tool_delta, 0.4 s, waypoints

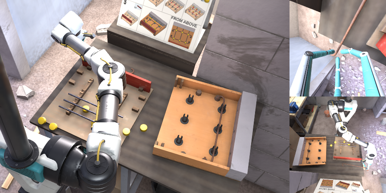R -259 1221 1157, -4 91 40, -57 31 -76, 23, tips 0 -18 199, 15 9 199, -15 9 199. Base. Camera 1243, 5 82 57, 100 -6 0

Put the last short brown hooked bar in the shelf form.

R499500524501500499501i500500500m501500500 B500500500
